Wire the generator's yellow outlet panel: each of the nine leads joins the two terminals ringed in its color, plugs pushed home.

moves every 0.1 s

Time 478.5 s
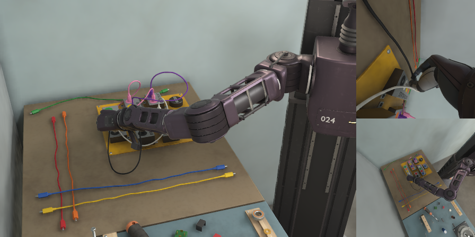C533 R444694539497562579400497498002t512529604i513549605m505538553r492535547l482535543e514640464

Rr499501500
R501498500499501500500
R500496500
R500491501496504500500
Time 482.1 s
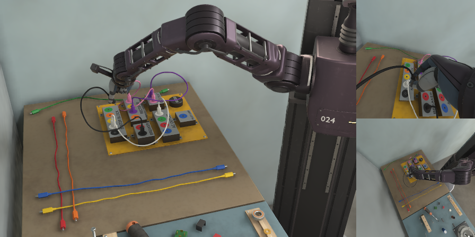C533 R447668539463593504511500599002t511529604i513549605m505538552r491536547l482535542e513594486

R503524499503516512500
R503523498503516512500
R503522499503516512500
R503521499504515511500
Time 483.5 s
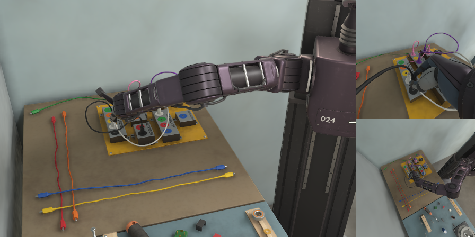C533 R447684539444577531549500587002t511529604i513549605m505538552r491536547l482535542e510619471

R500496500499497498500
R499492499498493496500t502509497i501492497
R499488499497489493500i501492498
R498484499497485492500
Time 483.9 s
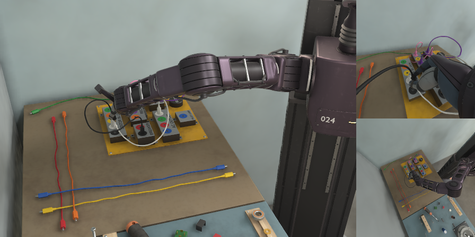C533 R447681539447581523539500592002t511529604i513549605m505538552r491536547l482535542e510614473

R497482499496483490500t502508498
R497482499497483489500
R497482499497483489500
R496482498498483489500i501493497
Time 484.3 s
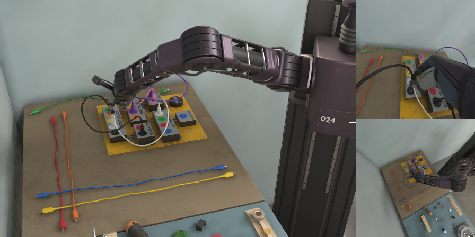C533 R445675538455589508517500598002t511529604i513549605m505538552r491536547l482535542e511602481

R496482498499482489500
R496482498500482489500
R496482498500483489500
R496482497501483489500
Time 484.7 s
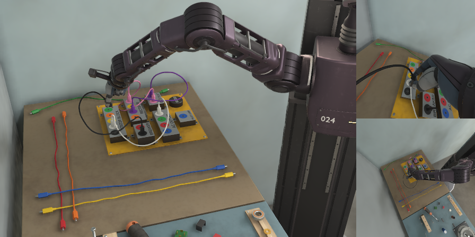C533 R444668537469595498494500600002t512529604i513549605m505538552r491536547l482535542e512592490

R496482497501483489500
R496482497502483489500
R495482497503483490500
R495484496504483490500
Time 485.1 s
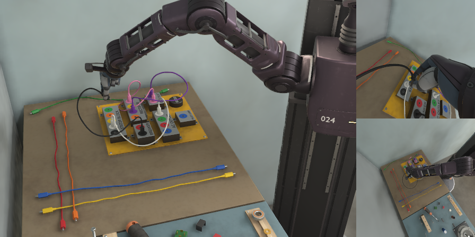C533 R443663536482598496474499597002t512529604i513549605m505538552r491536547l482535542e514586498

R495487495504483490500
R494492494505483489500
R494498494505483490500
R493504493506482490500
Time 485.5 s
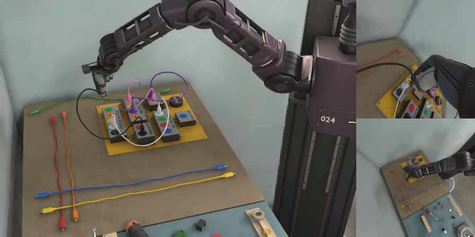C533 R440660533498600500450499587002t512529604i513549605m505538552r491536547l482535542e514585503

R493507492506482491500
R492509492507483491500
R492508492507483492500
R492509492508483492500
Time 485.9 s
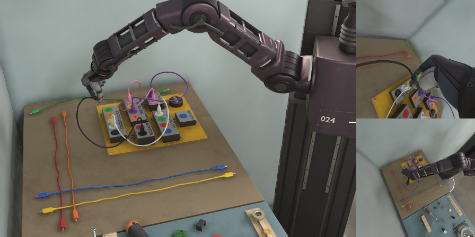C533 R437663531509599511431499572002t512529604i513549605m505538552r491536547l482535542e511588505

R493509491509483493500
R493510491509483493500
R493511491509482494500
R494514492509482494500
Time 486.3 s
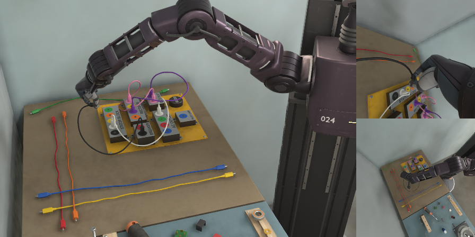C533 R434667528514596526416498554002t512529604i513549605m505538552r491536547l482535542e508591503

R495519493510483495500
R495523493510483496500
R496525493511483496500
R496526493511483497500
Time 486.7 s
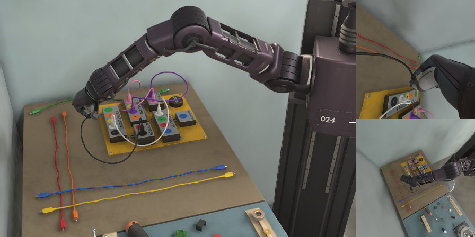C533 R432676526512590542406497533002t512529604i513549605m505538552r491536547l482535542e505597498

R496526494511483497500
R496527494511483498500
R497527494511482499500
R497527494511482500500
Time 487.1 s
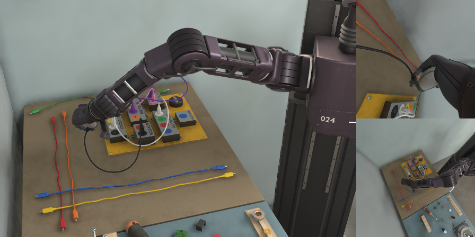C533 R430687524503582557401497510002t512529604i513549605m505538552r491536547l482535542e504607489

R497526494511483500500
R498526495510485500500
R499525496508488500500
R500523497505492500500
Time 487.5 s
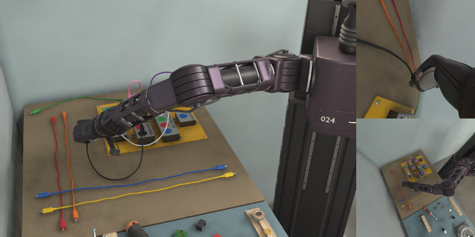C533 R428696523492574567400497491002t512529604i513549605m505538552r491536547l482535542e505623476

R500520499503495501500
R500516500
R501513501
R501509500
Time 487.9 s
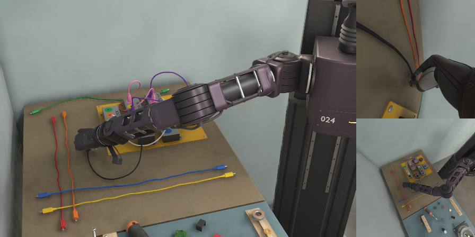C533 R428703523489573568401497488002t512529604i513549605m505538552r491536547l482535542e506633473

R501505500
R501502500
hold
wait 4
R502498501
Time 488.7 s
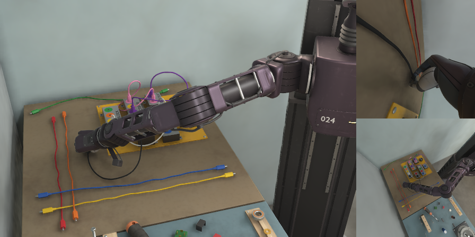C533 R428704522489573568401497488002t512529604i513549605m505538552r491536547l482535542e506635473

hold
hold
hold
Rt501506498i501495498
Rt500502500i500498500
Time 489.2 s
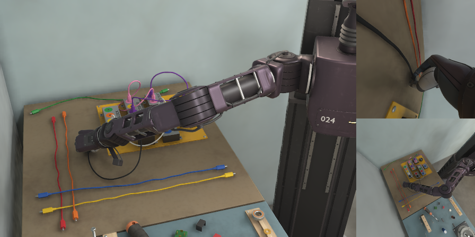C533 R428704523489573568401497488002t512529604i513549605m505538552r491536547l482535542e506635472

Rt500499500i500501500
Rt500497500i500503500
Rt500495500i500505500
Rt501492500i500507500m500499504r500498502l500499503
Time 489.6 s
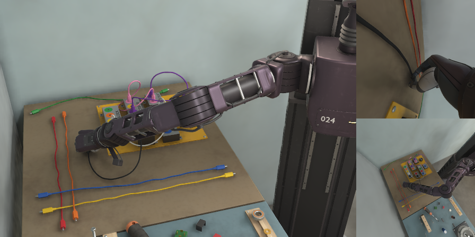C533 R428704523489573568401497488007t512526604i513553605m505538552r491536547l482535542e506635472

Rt501494500m500498506r500499503
Rm500500505r500498506l501498505
Ri499501500m500500505l500499502
Rm500500504r500500503l500500501
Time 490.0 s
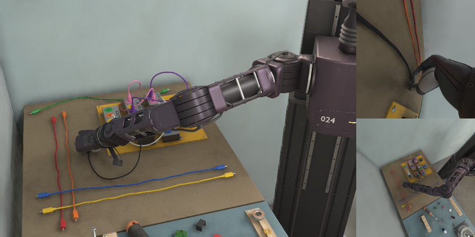C533 R428704523489573568401497488015t512520604i513558605m505537559r491534553l482533547e506635472

Rm500500502r500500502l500500501
Rm500500502r500500502
hold
Rl501500501
Rl501500501
Rl500500501
R501498500l500500502
R501497500l500500501
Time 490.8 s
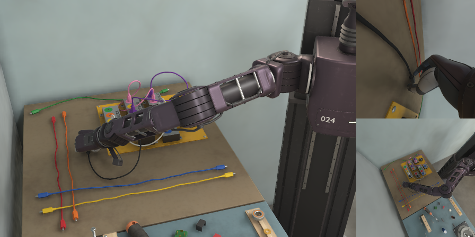C533 R428704523489573568401497488015t512520604i512558605m505537562r491534555l482533549e506635473

R501494500
R501486501
R502479500502499500500
R502477500506498500500
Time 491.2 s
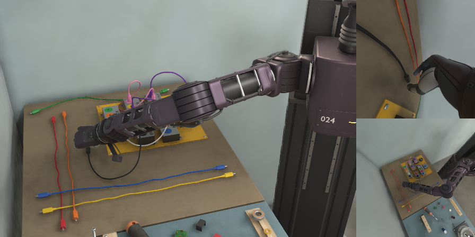C533 R428699523489572568401497487015t512520604i512558605m505537562r491534555l482533550e507631472

R502480498510497501500
R502487499511496502500
R502492499510497502500
hold
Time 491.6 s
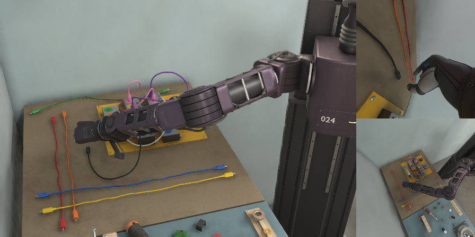C533 R428693522484563576402497482015t512520604i512558605m505537562r491534555l482533550e510633468

hold
hold
hold
hold
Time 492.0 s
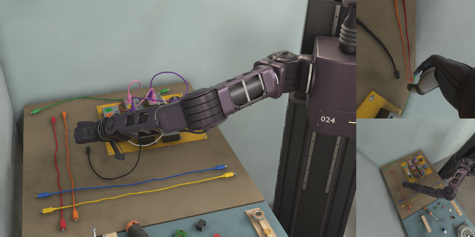C533 R428693522484561577402497482015t512520604i512558605m505537562r491534555l482533550e511634467

R501504501500499500500t500504500i500496500
R501510501500498500500t501506499i501494499
R501518500500497500500t500503500i500497500
R501524500500496500500t501508498i501492498m500500499
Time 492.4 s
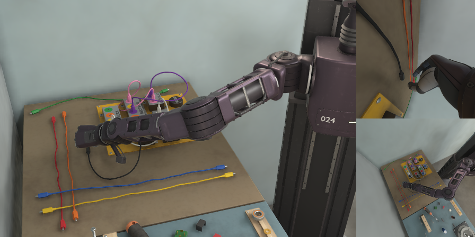C533 R428698523482561577402497480008t513525604i513554605m505537562r491534555l482533550e511639467

R501523500t500500501i500500501m500500501
R501517500500498500500t500507498i501494498m500500499r500500499
R501510500t500497501i500503501m500500501r500500501
R501505500i499503501
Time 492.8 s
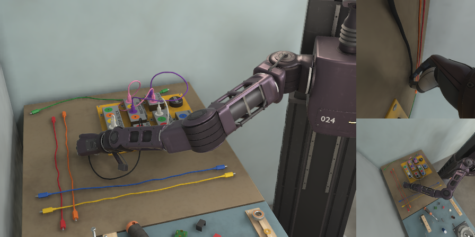C533 R428704522480561577403497477004t513528604i513552604m506537562r491534555l482533550e512648467

Rt500495502i499505502r500500501
R501501501t500497501i499502501
Rt501497501
Rt501497500
hold
Rt501504500i501492499
R501501501t501504500
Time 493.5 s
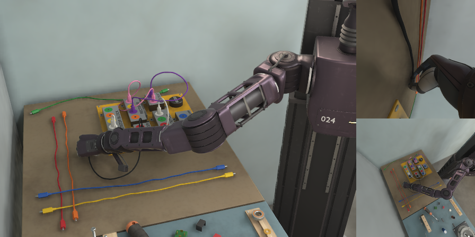C533 R428704522480561577403497477009t511524604i512555606m506537563r491534556l482533550e512648467

hold
Rt501505500i501492499
hold
Rt501501500i501495499
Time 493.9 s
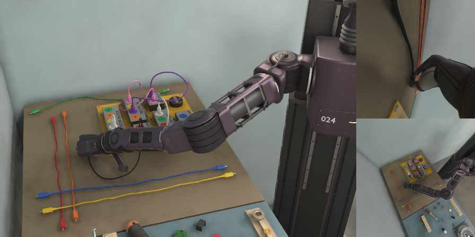C533 R428704522480561577403497477003t512528605i513551607m506537563r491534556l482533550e512649467

Rt502511496i503485494m500500498r500500498l501500499
Rt504522490i505475488m500500497l501500498
Rt504528486i506469483r500500497
Ri506471484m500500497l500500498
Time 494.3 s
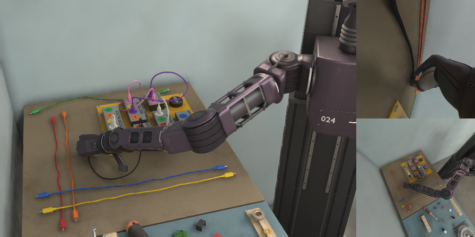C533 R428704522480561577403497477000t512531604i513550606m506537560r492534553l482533548e512649467

Ri506470484r500500498l500500498
Rm500500497r500500498
Rr500500498l501501498
Rt504524488i506471484m500500497r500500498
R502499501i506472485r500500498l500500498
R502495501t503523489i506472486m500500498r500500498l500500498
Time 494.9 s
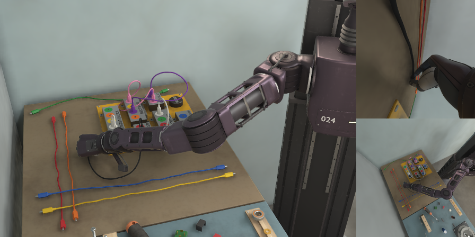C533 R428704522480561577403497477000t512531604i513550606m506537555r492534550l482534545e512649467

R502487501498502499500m500500498r500501498
R501480501497504500500t502520492i505476489r500501498l500501499
R502477502495509500500t501512496i503484494m500501498
R502478503493513499500t500510497i502487496r500501499l500501499
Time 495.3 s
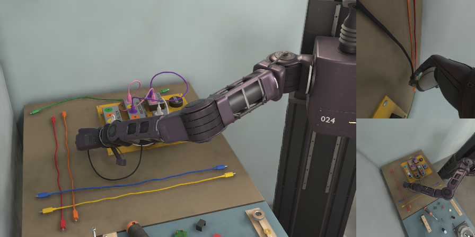C533 R428699523485564575402497483001t512529604i513549606m506537553r492534548l482534543e510638468

R502480503490516499500t501511496i502488496
R502481503489517499500t501512496
R502482504488517500500r500501499
R503482504488518500500
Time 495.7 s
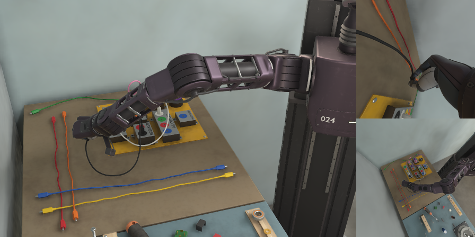C533 R429692524499573569400497502002t512529604i513549606m506538553r492535547l482535543e503617482

R503483504489518501500
R503482504489518502500
R503483504489518503500
R503482504489518503500
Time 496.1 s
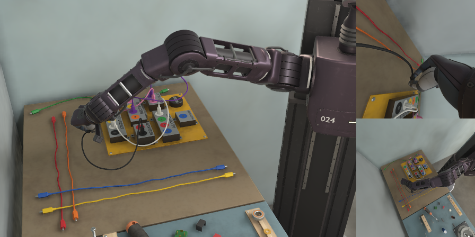C533 R430686525513583555403497526002t512529604i513549606m506538553r492536547l482535542e502608492

R503482504490518504500
R503482504490518504500
R504483504490518505500
R504483505490518506500
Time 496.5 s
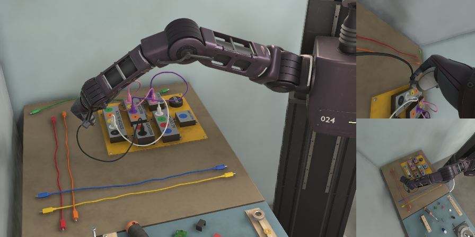C533 R431680526520590538413498549002t512529604i513549606m506538553r492536547l482535542e502604498

R504483505491518507500
R504483504491518507500
R505483503492518508500
R505483504492518508500
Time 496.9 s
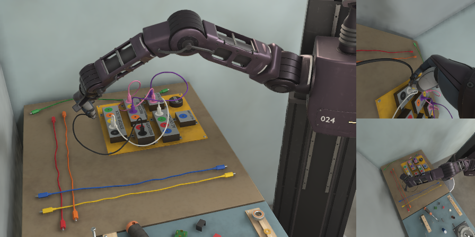C533 R432673527518596520429498571002t512529604i513549606m506538553r492536547l482535542e503600501

R505484504493518508500
R505484505493518509500
R507486505494518509500
R508488506494517510500
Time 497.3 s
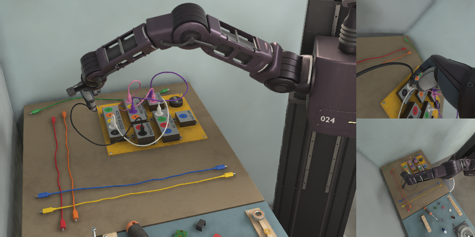C533 R433668528511599509446499584002t512529604i513549606m506538553r492536547l482535542e505596501

R509489506495517510500e506491501
R509490507495518510500
R510490507496518510500
R510491507497518511500
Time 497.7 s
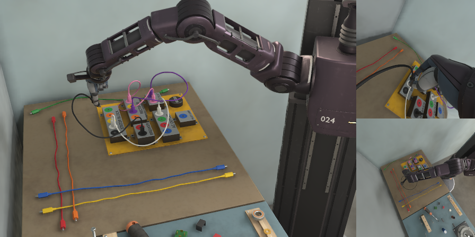C533 R437664531497600500471499596002t512529604i513549606m506538553r492536547l482535542e508592501

R510491506498518511500
R510491506498518511500
R510491505499518511500
R510493506499518511500
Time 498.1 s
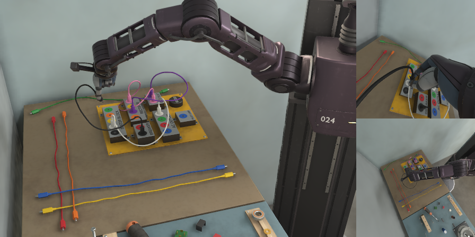C533 R439661533482598500494499600002t512529604i513549606m506538553r492536547l482535542e511590497

R509497505500518511500
R509504505501518511500
R508512504502518511500
R508519504502518511500
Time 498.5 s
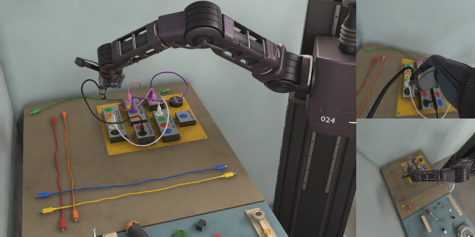C533 R442662535468594507518499598002t512529604i513549606m506538553r492536547l482535542e512593490

R508523504503518511500
R508525503503518511500
R507524503504518510500
R507524503505518510500
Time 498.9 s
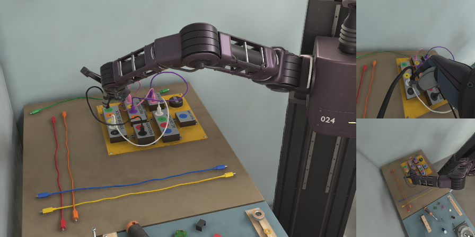C533 R444671537458588519542500591002t512529604i513549606m506538553r492536547l482535542e510603482

R507525503506518510500
R507525503506517509500
R507523503505516508500
R506520503505514507500
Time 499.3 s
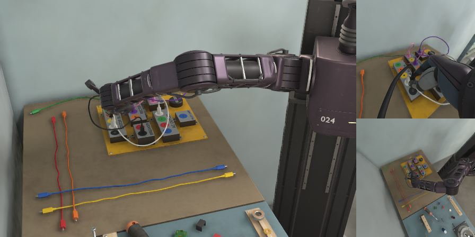C533 R446680539454581537562499579002t512529604i513549606m506538553r492536547l482535542e507616477

R504514502504511506500
R503508501502507503500
R502503500501503501500
hold
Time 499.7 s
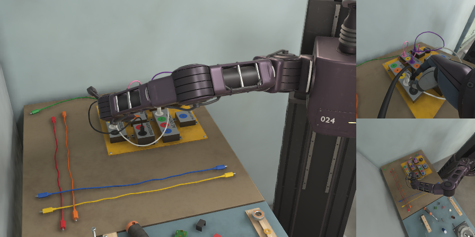C533 R447684539454577545570500572002t512529604i513549606m506538553r492536547l482535542e506622476

Rt500512496
R501499500
hold
hold
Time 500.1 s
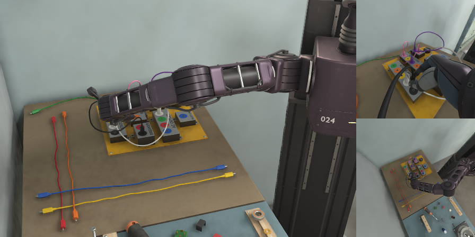C533 R447684539454577545570500572002t512529604i513549606m506538553r492536547l482535542e506623476

hold
R501504500
R501509500499500499500
R501514500499500498500
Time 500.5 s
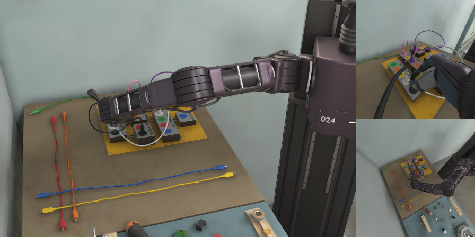C533 R447687539455577545570500572002t512529604i513549606m506538553r492536547l482535542e505623476

R502516500499500498500
R502515500
R501511500499500499500
R501507500
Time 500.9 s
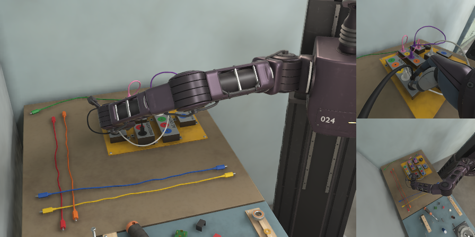C533 R447692539456579544570499572002t512529604i513549606m506538553r492536547l482535542e504627477

R501506500
R501505500
R501504500t500513495i502487495
Rt502516494i503483493
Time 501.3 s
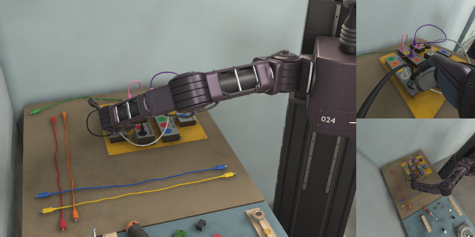C533 R448693539456579544570499572002t513529604i513548606m506538553r492536547l482535542e504628477

Rt502518493i504481492
Rt502521492i504479490
Rt502523491i505477489
Rt502525489i505475487
